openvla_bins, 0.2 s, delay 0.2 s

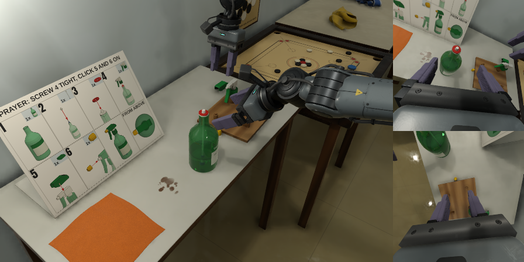R 77 -188 990, -9 84 53, -82 -37 45, 44. L 80 -51 843, -63 19 75, 49 -65 57, 94. Base. Camera 705, 0 -78 -63

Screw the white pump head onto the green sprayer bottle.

140 122 162 134 130 124 120 124 155 143 134 127 158 255 128 128 128
